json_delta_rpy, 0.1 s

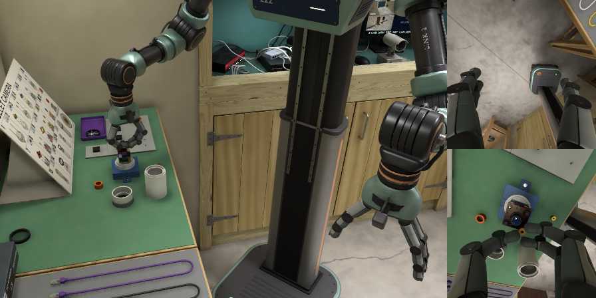R 348 -376 938, -3 1 -100, -96 28 3, 2, tips 0 -11 129, 12 12 131, -12 5 129. L 489 382 1089, 0 0 -100, 0 -100 0, 126, tips 0 75 145, 12 -74 147, -12 -74 147. Base. Camera 1096 472 1627, -70 -48 -53, -58 82 3

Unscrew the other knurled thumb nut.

{"right": {"position": {"x": -0.4, "y": -0.4, "z": 1.5}, "rotation": {"roll": 0.0, "pitch": 0.0, "yaw": 2.5}, "grip": 0.00}}
